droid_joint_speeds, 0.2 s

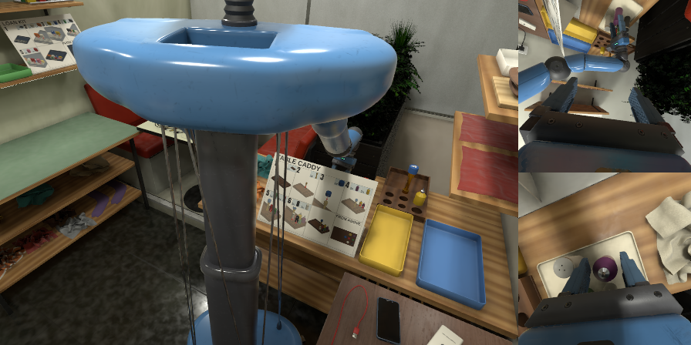R joints 20 39 40 4 -103 10, 532 -361 72, -35 20 -91, 50 87 0, 54. L joints -14 31 109 60 -106 -41, 511 -86 437, -3 -85 -53, 100 -4 0, 94. Torso joints 846. Base. Camera -708 -158 915, 82 12 -56, 16 -99 2

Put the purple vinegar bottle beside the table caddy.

[0.00, 0.13, -0.45, -0.01, 0.31, -0.02, 0.42, 0.00, 0.00, 0.00, 0.00, 0.00, 0.00, 0.00, 0.000, 0.000, 0.000, 0.00]
